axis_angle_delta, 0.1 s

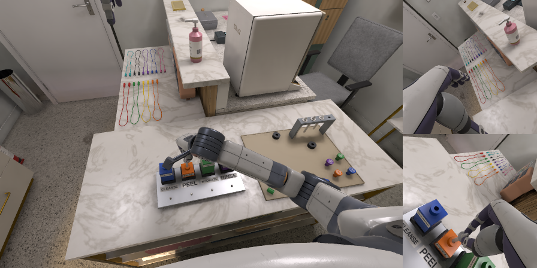R 466 -33 140, 1 0 -100, 94 34 1, 0, tips 15 38 124, 16 56 125, 6 44 65, -10 43 57, -22 41 52. L 620 81 560, 0 0 -100, -100 0 0, 96, tips 15 12 123, 21 -106 124, 4 -106 125, -13 -107 122, -28 -104 102. Base. Camera 125 -15 688, 62 -13 -77, -20 -98 0

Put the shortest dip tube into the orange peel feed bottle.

right position: -0.1 -0.1 -2.1; rotation: 0.95 -0.31 0.02 0.3; thumb: 0.1 0.8 -0.3; index: 0.1 -0.7 -0.2; middle: 0.0 0.0 0.0; ring: 0.0 0.0 0.0; little: 0.0 0.0 0.0
left position: 0.0 0.0 0.0
base: 0.0 0.0 0.0
